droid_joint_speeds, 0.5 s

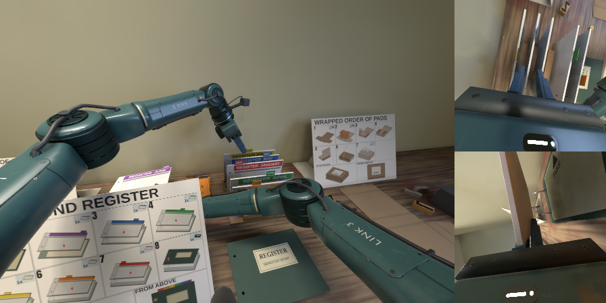R joints 73 -7 -109 68 121 20 -130, 484 290 83, 38 92 -11, -1 -12 -99, 5. L joints 100 6 -93 53 -64 70 -38, 590 -64 212, 7 -49 -87, -99 -14 0, 24. Torso joints 344. Base. Camera 119 -1 493, 84 -2 -54, -2 -100 0

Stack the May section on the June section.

[-0.09, -0.10, 0.05, -0.21, -0.29, -0.04, 0.18, 1.00, 0.00, 0.00, 0.00, 0.00, 0.00, 0.00, 0.00, 0.78, 0.000, 0.000, 0.000, 0.000]
